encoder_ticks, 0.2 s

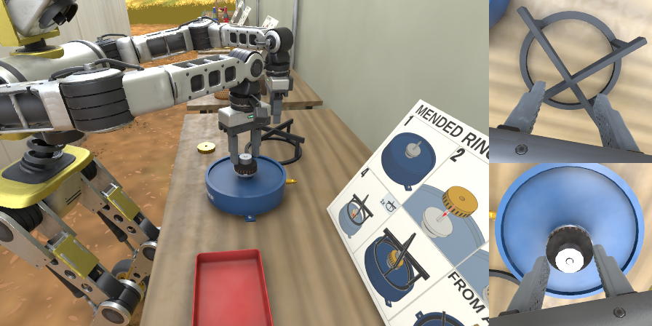R joints 98 3 -94 62 -81 90 102, 510 21 109, 0 0 -100, -69 -73 0, 50. L joints 101 37 -98 69 -81 92 -131, 550 252 123, 0 0 -100, -30 95 0, 56. Torso joints 321. Base. Camera 644 -583 458, -19 84 -51, 98 22 -1
3160,2078,976,2754,1125,3075,3214,50,3200,2471,928,2838,1126,3092,563,56,321,0,0,2048

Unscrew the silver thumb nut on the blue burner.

3155,2079,972,2756,1122,3069,3238,50,3200,2471,928,2838,1126,3092,563,56,321,0,0,2048
